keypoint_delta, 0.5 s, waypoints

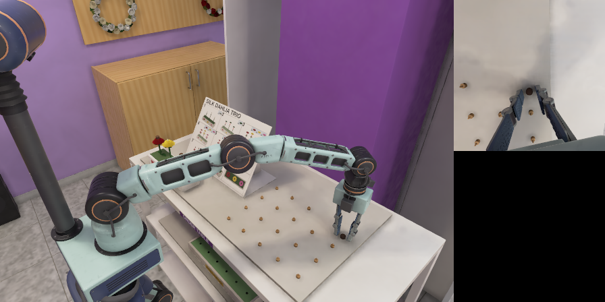R 353 778 716, 0 100 0, 77 0 -64, 31. Base. Camera 819, -2 53 85, 100 4 0

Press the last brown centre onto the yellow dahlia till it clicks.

R500504500519501485482501516 B500500500
